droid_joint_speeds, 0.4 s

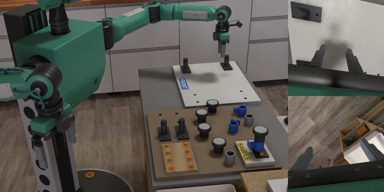R joints 7 110 7 109 114 -97 21, 424 -510 331, 0 0 -100, 0 100 0, 110. L joints 89 84 -87 80 -91 92 27, 503 694 151, 0 1 -100, 51 -86 0, 48. Torso joints 548. Base. Camera 1037 -1128 942, -42 77 -48, 89 46 -5

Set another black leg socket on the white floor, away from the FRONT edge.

[0.01, -0.02, -0.02, 0.01, -0.02, 0.01, 0.01, 0.00, -0.06, -0.02, 0.03, 0.61, 0.01, -0.03, 0.63, 0.56, 0.011, 0.000, 0.000, 0.000]
